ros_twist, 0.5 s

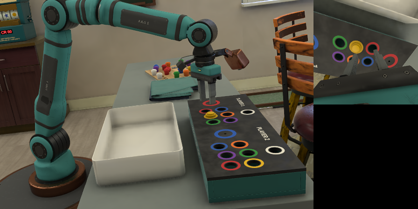R 697 -400 864, 0 0 -100, -34 94 0, 44. Base. Camera 393 -1473 1238, 11 94 -32, 98 -16 -12

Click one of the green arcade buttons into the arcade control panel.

twist: {linear: {x: 0.017, y: 0.241, z: 0.001}, angular: {x: 0.00, y: 0.00, z: 0.00}}
gripper: {position: 0.044}
cmd_vel: {linear: {x: 0.000, y: 0.000}, angular: {z: 0.000}}
